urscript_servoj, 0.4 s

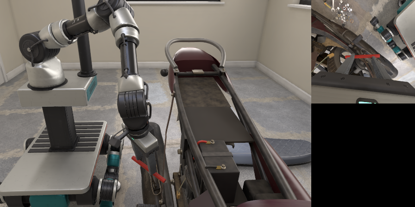R joints -75 64 -45 92 -115 -65 57, 332 407 606, -28 11 -95, -80 -58 16, 68. Torso joints 11. Camera 988 416 1145, -90 3 -43, 4 100 0
servoj([-1.3033, 1.1125, -0.7871, 1.6038, -1.9994, -1.1393, 0.9919])
rq_move(120)
set_torso([0.011])

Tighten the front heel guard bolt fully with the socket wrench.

servoj([-1.2179, 1.0486, -0.6473, 1.6027, -2.1220, -1.0491, -0.0379])
set_torso([0.012])
